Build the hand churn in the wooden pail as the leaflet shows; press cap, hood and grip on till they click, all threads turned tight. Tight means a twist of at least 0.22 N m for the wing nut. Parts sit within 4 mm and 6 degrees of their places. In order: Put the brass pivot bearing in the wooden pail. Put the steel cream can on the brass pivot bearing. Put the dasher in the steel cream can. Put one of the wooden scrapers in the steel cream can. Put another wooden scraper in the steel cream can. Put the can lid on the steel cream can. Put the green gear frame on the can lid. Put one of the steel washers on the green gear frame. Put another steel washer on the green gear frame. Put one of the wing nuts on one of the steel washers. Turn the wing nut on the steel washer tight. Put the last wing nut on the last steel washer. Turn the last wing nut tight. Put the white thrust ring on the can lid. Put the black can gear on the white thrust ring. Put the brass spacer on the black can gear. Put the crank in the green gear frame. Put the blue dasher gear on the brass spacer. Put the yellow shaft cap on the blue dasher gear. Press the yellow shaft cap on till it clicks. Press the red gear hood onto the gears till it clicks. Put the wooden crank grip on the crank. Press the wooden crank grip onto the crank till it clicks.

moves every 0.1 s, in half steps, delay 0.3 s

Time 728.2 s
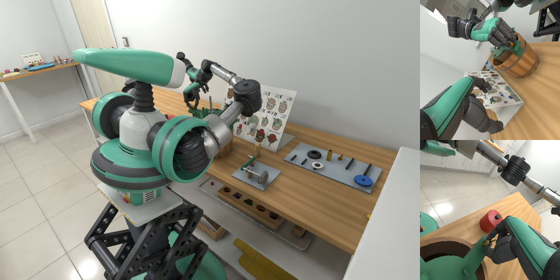C531 R467615521500600500406500533004t515534624i515563625m507543570r490540562l479539556e526575441 L478612573537593498449522583076t516499624i524407626m506408625r490460566l479461560e399588535

hold
Rm500500497l500501498
Rr499501499
hold
Rm500501499r499501499l500501499
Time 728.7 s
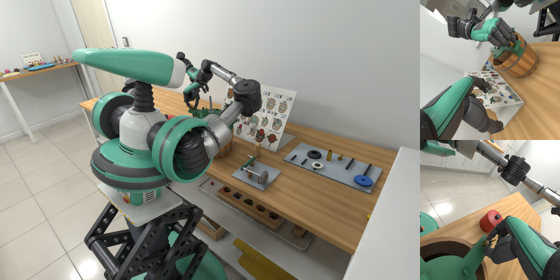C531 R467615521500600500406500533004t515534624i515563625m507544565r491541558l479540552e526575441 L478612573537593498449522583076t516499624i524407626m506408625r490460566l479461560e399588535

hold
R501498497500502500500
R501498497501518502500m500501499r500502499
R501498497501536502500
R501498497500548500500t501509498i502490497e519468469
R499498498502550499500t502509497i502489496
R500498500502550499500t503510497i502488496e505450471 Le500502500
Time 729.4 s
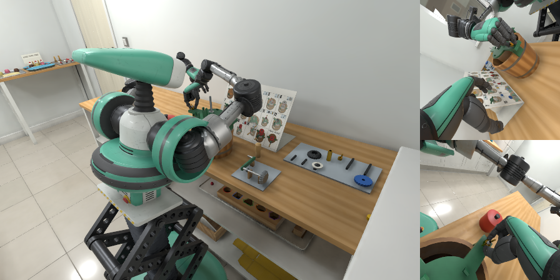C531 R467615521500600500407500537005t515534624i515563625m507545563r490542556l478541551e526575440 L477612573537593498449522583076t516499624i524407626m506408625r490460566l479461560e399588535

R502500499500550500500i501488496
R502498499500550500500t503508498i500492498
R501498497500550500500t503506498i500493498m500500501
R502498499500550500500t503508498i501492498e474438481
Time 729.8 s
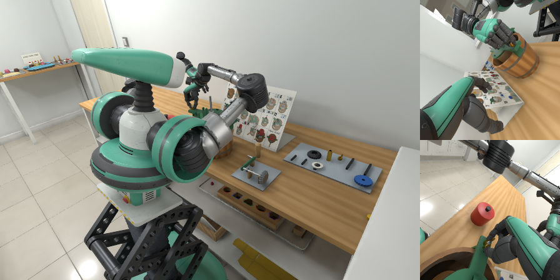C531 R467615521500600500425500566005t514534624i516562625m507545562r490543556l478541551e529568434 L477612573537593498449522583076t516499624i524407626m506408625r490460566l479461560e399588535

R502498499500550500500t503506498i501492498
R502498499500550500500t503507498i501491498
R502498499500550500500t503509498i501490497
R502500499500550500500t504510497i502489496
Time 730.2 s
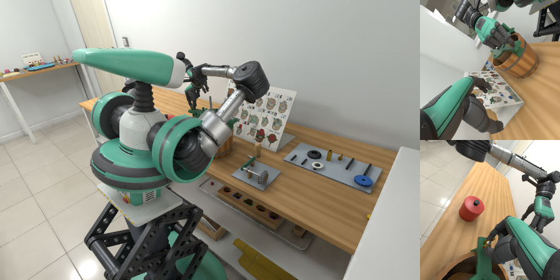C531 R467615520500600500452500588005t514535624i515563625m507545563r490543556l478541551e526557430 L477612573537593498449522583076t516499624i524407626m506408625r490460566l479461560e399588535

R502500499499550498500t504511497i501487496e456464502
R502500499499552498500t505512496i501488496m500500499e470484509
R502500499499550498500e482500516
R503500498500538500500e492508514
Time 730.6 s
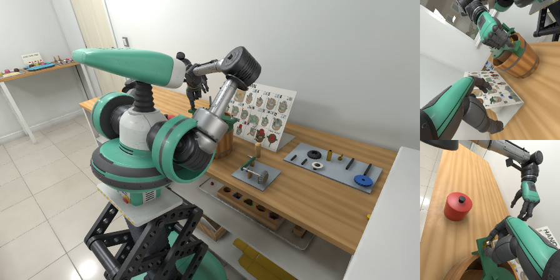C531 R467615520500600500485500599005t514534624i516562625m507545563r490543556l478541551e518546428 L477612573537593498449522583076t516499624i524407626m506408625r490460566l479461560e399588535

R503498498500526500500
R503498498500520500500e493500507
R503498498499518498500
R503498498499518498500t507512497
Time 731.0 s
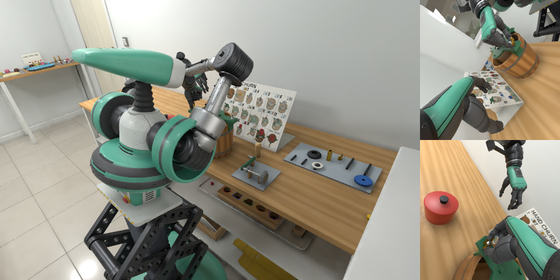C531 R466615520500600499516500599004t513535624i516562625m507545562r490543556l478541551e514544430 L477612573537593498449522583076t516499624i524407626m506408625r490460566l479461560e399588535

R505500497499518498500
R505500497500518500500
R505500497500520500500t509512496e493504507
R503500498500520500500
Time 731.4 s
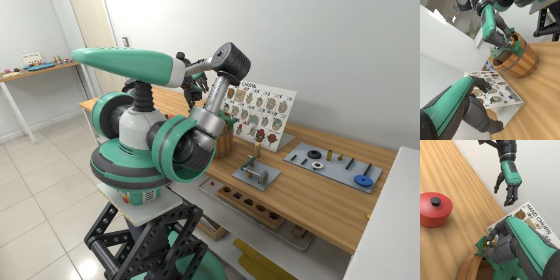C531 R466615520501600499527500596004t513535624i516562625m507545562r490543556l478541551e512544431 L477612573537593498449522583076t516499624i524407626m506408625r490460566l479461560e399588535

R503500498499518498500e499512513
R502498496499518498500
R504500495500518500500e499510513
R504500495498518501500
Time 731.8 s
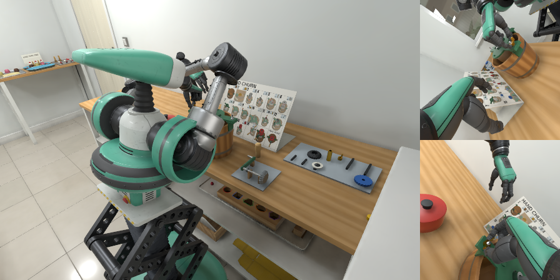C531 R466615520501600500539500592005t513534624i516562625m507545562r490543556l478541551e510544433 L477613573537593498449522583076t516499624i524407626m506408625r490460566l479461560e399588535

R501498497500494500500e501498497
hold
R501498497
hold
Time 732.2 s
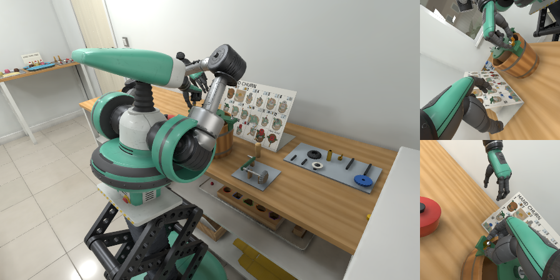C531 R466615520501600500548499588004t512534624i517561625m507545562r490543556l478541551e509546435 L477612573537593498449522583076t516499624i524407626m506408625r490460566l479461560e399588535

hold
R501498497500490500500t505507498i500494498
R501498497500478500500t500501500i500499500
R501498497500472500500t500499500i500501500
